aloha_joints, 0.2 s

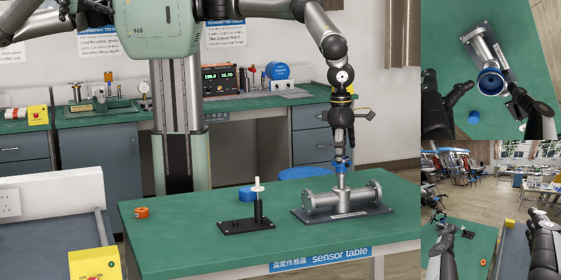R joints 64 58 -30 142 -61 -18 -157, 508 -77 1427, 68 67 -29, 71 -70 7, 126, tips 0 -75 145, 23 74 147, 0 74 147, -23 74 147. L joints 85 69 -113 58 -65 13 -104, 466 657 979, -1 0 -100, 99 -11 -1, 60, tips 0 40 145, 23 -96 135, 0 -38 147, -23 -96 135. Torso joints 910. Base. Camera 2204 686 1437, -95 -23 -23, -22 97 -5
[1.482, 1.196, -1.975, 1.005, -1.137, 0.225, -1.812, 0.48, 0.000, 0.040, 0.145, 0.023, -0.096, 0.135, 0.000, -0.038, 0.147, -0.023, -0.096, 0.135, 1.125, 1.016, -0.528, 2.487, -1.064, -0.311, -2.732, 1.00, 0.000, -0.075, 0.145, 0.023, 0.074, 0.147, 0.000, 0.074, 0.147, -0.023, 0.074, 0.147, 0.910, 0.000, 0.000, 0.000]

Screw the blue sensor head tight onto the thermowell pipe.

[1.418, 1.200, -1.868, 0.987, -1.171, 0.194, -1.357, 0.48, 0.000, 0.040, 0.145, 0.023, -0.101, 0.130, 0.000, -0.038, 0.147, -0.023, -0.101, 0.130, 1.126, 1.015, -0.528, 2.487, -1.064, -0.312, -2.731, 1.00, 0.000, -0.075, 0.145, 0.023, 0.074, 0.147, 0.000, 0.074, 0.147, -0.023, 0.074, 0.147, 0.910, 0.000, 0.000, 0.000]
